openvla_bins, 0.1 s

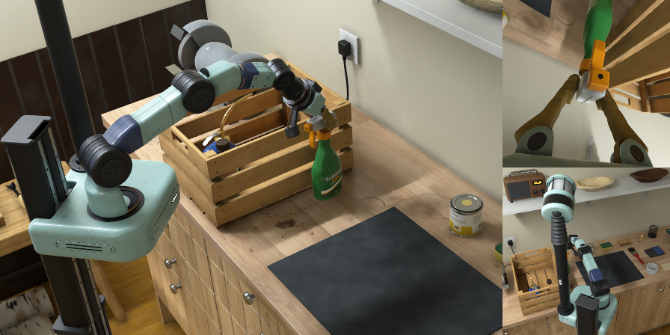R 168 -109 1936, 49 39 78, -72 -32 61, 23. Camera 1254, -11 -82 -56

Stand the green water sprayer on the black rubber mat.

127 123 125 128 128 128 0
